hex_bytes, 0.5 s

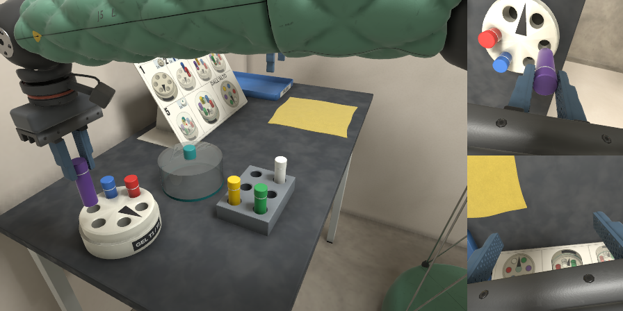R 116 245 889, 0 100 0, -37 0 -93, 110. L -264 282 424, 0 100 0, -46 0 -89, 25. Base. Camera 474, -1 53 85, 100 3 0

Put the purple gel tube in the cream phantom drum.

7F88018058008008000007E17E6A65800800800CDF800800800
